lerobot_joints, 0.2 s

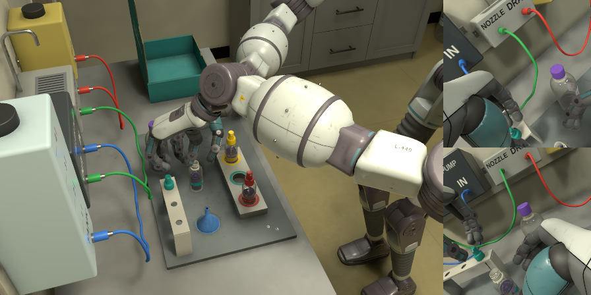R joints 47 39 -58 106 0 -34 121, 715 2 85, 31 81 -50, 93 -36 0, 49, tips 21 23 153, 30 93 154, 6 93 155. L joints 81 38 -72 99 44 -66 46, 777 78 159, 0 -1 -100, -97 26 0, 32, tips 21 -32 153, 29 -84 155, 5 -84 155. Torso joints 517. Base. Camera 890 853 901, -20 -71 -67, -96 29 -2
{"right_j1.pos": 47.0, "right_j2.pos": 38.5, "right_j3.pos": -57.8, "right_j4.pos": 105.8, "right_j5.pos": -0.3, "right_j6.pos": -34.3, "right_j7.pos": 121.4, "right_grip.pos": 41, "right_thumb_x.pos": 21.4, "right_thumb_y.pos": 23.4, "right_thumb_z.pos": 153.0, "right_index_x.pos": 29.7, "right_index_y.pos": 92.5, "right_index_z.pos": 154.3, "right_middle_x.pos": 6.3, "right_middle_y.pos": 92.8, "right_middle_z.pos": 154.7, "left_j1.pos": 80.7, "left_j2.pos": 38.3, "left_j3.pos": -72.3, "left_j4.pos": 98.8, "left_j5.pos": 44.0, "left_j6.pos": -66.1, "left_j7.pos": 46.4, "left_grip.pos": 27, "left_thumb_x.pos": 21.0, "left_thumb_y.pos": -32.0, "left_thumb_z.pos": 153.4, "left_index_x.pos": 29.4, "left_index_y.pos": -84.0, "left_index_z.pos": 154.6, "left_middle_x.pos": 5.4, "left_middle_y.pos": -84.2, "left_middle_z.pos": 154.8, "t1.pos": 517.4, "forward.pos": 0.0, "left.pos": 0.0, "turn_left.pos": 0.0}

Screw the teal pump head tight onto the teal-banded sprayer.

{"right_j1.pos": 47.0, "right_j2.pos": 38.6, "right_j3.pos": -57.8, "right_j4.pos": 105.8, "right_j5.pos": -0.3, "right_j6.pos": -34.3, "right_j7.pos": 121.4, "right_grip.pos": 41, "right_thumb_x.pos": 22.0, "right_thumb_y.pos": 22.4, "right_thumb_z.pos": 153.6, "right_index_x.pos": 29.7, "right_index_y.pos": 92.5, "right_index_z.pos": 154.3, "right_middle_x.pos": 6.4, "right_middle_y.pos": 93.4, "right_middle_z.pos": 154.9, "left_j1.pos": 80.9, "left_j2.pos": 36.3, "left_j3.pos": -71.9, "left_j4.pos": 96.3, "left_j5.pos": 39.4, "left_j6.pos": -71.2, "left_j7.pos": 55.3, "left_grip.pos": 27, "left_thumb_x.pos": 21.2, "left_thumb_y.pos": -31.9, "left_thumb_z.pos": 153.4, "left_index_x.pos": 29.4, "left_index_y.pos": -84.0, "left_index_z.pos": 154.6, "left_middle_x.pos": 5.4, "left_middle_y.pos": -84.3, "left_middle_z.pos": 154.8, "t1.pos": 517.5, "forward.pos": 0.0, "left.pos": -0.1, "turn_left.pos": 0.0}
